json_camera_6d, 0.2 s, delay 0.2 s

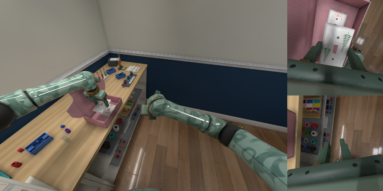R 32 109 576, -13 33 93, 99 6 11, 26. L -272 56 624, 4 65 76, 97 15 -18, 69. Base. Head -2 43. Camera 593, 0 -73 -68
{"right": {"position": [0.032, 0.109, 0.576], "rotation": [0.023, -0.940, 0.339, 0.992, 0.064, 0.110], "gripper": 0.026}, "left": {"position": [-0.272, 0.056, 0.624], "rotation": [0.230, -0.745, 0.626, 0.972, 0.153, -0.176], "gripper": 0.069}, "base": [0.000, 0.000, 0.000], "head": [-0.035, 0.752]}

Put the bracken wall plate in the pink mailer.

{"right": {"position": [0.032, 0.109, 0.576], "rotation": [0.023, -0.940, 0.340, 0.992, 0.064, 0.111], "gripper": 0.026}, "left": {"position": [-0.269, 0.043, 0.674], "rotation": [0.278, -0.749, 0.602, 0.960, 0.189, -0.208], "gripper": 0.061}, "base": [0.000, 0.000, 0.000], "head": [-0.032, 0.752]}
